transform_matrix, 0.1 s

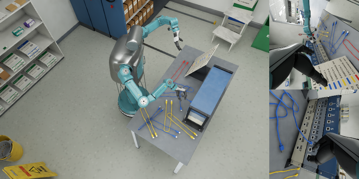R 608 -240 973, 38 -59 -72, 84 54 0, 14, tips 16 26 124, 15 67 126, 7 44 74. L 483 222 1175, 61 0 -79, 0 100 1, 96, tips 15 12 123, 21 -106 124, 4 -106 125. Base. Camera 560 -1117 2526, -22 47 -85, 95 30 -9
right matrix: -0.391 0.839 0.379 0.608 0.600 0.544 -0.586 -0.240 -0.698 -0.001 -0.716 0.973; gripper: 0.014; thumb: 0.016 0.026 0.124; index: 0.015 0.067 0.126; middle: 0.007 0.044 0.074
left matrix: -0.794 0.002 0.608 0.483 0.005 1.000 0.003 0.222 -0.608 0.005 -0.794 1.175; gripper: 0.096; thumb: 0.015 0.012 0.123; index: 0.021 -0.106 0.124; middle: 0.004 -0.106 0.125
base: 0.000 0.000 0.000

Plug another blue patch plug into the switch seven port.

right matrix: -0.299 0.906 0.298 0.611 0.641 0.422 -0.641 -0.248 -0.707 -0.001 -0.707 0.927; thumb: 0.015 0.027 0.124; middle: 0.006 0.044 0.074
left matrix: -0.794 0.002 0.608 0.483 0.005 1.000 0.002 0.222 -0.608 0.005 -0.794 1.175
